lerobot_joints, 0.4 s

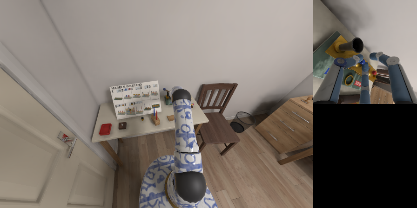R joints 14 62 -1 71 54 -10 6, 802 -231 915, 73 -35 -59, -1 -87 50, 17, tips 0 -13 147, 19 11 146, -13 8 147. Torso joints 571. Base. Camera 19 132 1598, 69 -16 -70, -23 -97 0
{"j1.pos": 13.6, "j2.pos": 62.2, "j3.pos": -1.5, "j4.pos": 70.6, "j5.pos": 54.0, "j6.pos": -10.1, "j7.pos": 5.8, "grip.pos": 12, "thumb_x.pos": 0.0, "thumb_y.pos": -13.3, "thumb_z.pos": 146.6, "index_x.pos": 18.8, "index_y.pos": 11.0, "index_z.pos": 146.2, "middle_x.pos": -12.5, "middle_y.pos": 8.0, "middle_z.pos": 147.5, "t1.pos": 570.9, "forward.pos": 0.0, "left.pos": 0.0, "turn_left.pos": 0.0}

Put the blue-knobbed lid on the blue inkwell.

{"j1.pos": 13.4, "j2.pos": 62.3, "j3.pos": -1.8, "j4.pos": 70.4, "j5.pos": 54.5, "j6.pos": -9.9, "j7.pos": 5.6, "grip.pos": 17, "thumb_x.pos": 0.0, "thumb_y.pos": -17.2, "thumb_z.pos": 146.1, "index_x.pos": 22.0, "index_y.pos": 13.1, "index_z.pos": 146.2, "middle_x.pos": -16.1, "middle_y.pos": 10.4, "middle_z.pos": 147.9, "t1.pos": 570.8, "forward.pos": -0.3, "left.pos": 0.1, "turn_left.pos": 0.0}
